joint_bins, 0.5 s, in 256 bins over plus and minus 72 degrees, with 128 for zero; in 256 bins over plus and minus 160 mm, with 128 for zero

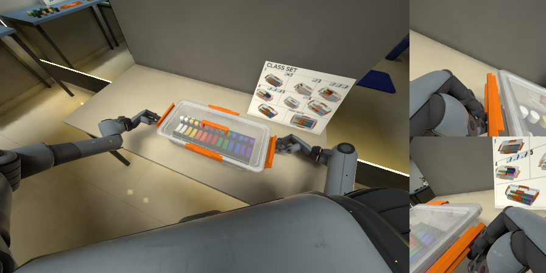R joints -20 14 41 106 89 -82 -5, 370 -403 92, 18 86 -48, 98 -20 1, 0, tips 16 36 121, 24 51 125, 6 50 124, -13 42 58. L joints 59 54 -102 72 36 34 110, 632 120 96, -18 -86 -48, -98 20 0, 0, tips 17 -41 124, 24 -52 124, 6 -50 124, -13 -41 61. Torso joints 677. Base. Camera 119 -14 659, 55 -11 -83, -20 -98 0

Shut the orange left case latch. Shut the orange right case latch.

115 127 122 148 126 136 136 0 129 136 125 127 124 126 128 124 126 128 129 125 134 127 129 134 126 116 130 0 129 119 125 127 132 126 128 132 126 128 128 128 128 128 128 128
